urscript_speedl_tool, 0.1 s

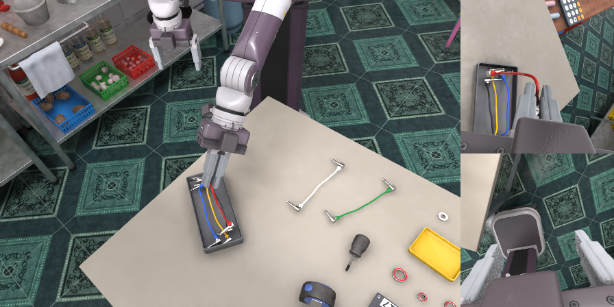R -197 612 790, 0 100 0, -99 0 15, 94. L -100 622 409, -34 72 -60, -87 -49 -10, 9. Camera 832, -7 79 61, 100 9 0

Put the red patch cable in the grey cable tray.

speedl(in_tool([0.000, 0.000, 0.000, 0.00, 0.00, 0.00]), a=5) # right
rq_move(0) # right
speedl(in_tool([0.000, 0.000, 0.000, 0.00, 0.00, 0.00]), a=5) # left
rq_move(254) # left
